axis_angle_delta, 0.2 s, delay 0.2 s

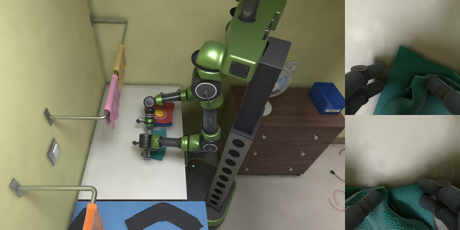R 429 106 803, 0 0 -100, 49 -87 0, 44, tips 0 -34 145, 12 27 146, -12 27 146. L 361 247 803, 1 0 -100, 48 -88 0, 51, tips 0 38 145, 12 -30 147, -12 -30 146. Base. Camera -116 949 2075, 28 -62 -73, -88 -46 5

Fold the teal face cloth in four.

right position: 0.2 -0.4 0.0; gripper: 3.8; thumb: 0.0 0.4 0.1; index: 0.0 0.2 0.1; middle: 0.0 0.1 0.1
left position: -0.3 0.5 0.0; rotation: 0.65 0.76 0.04 0.1; gripper: 4.6; thumb: 0.0 -0.6 0.0; index: 0.0 -0.1 -0.1; middle: 0.0 0.0 0.0
base: 0.0 0.0 0.0
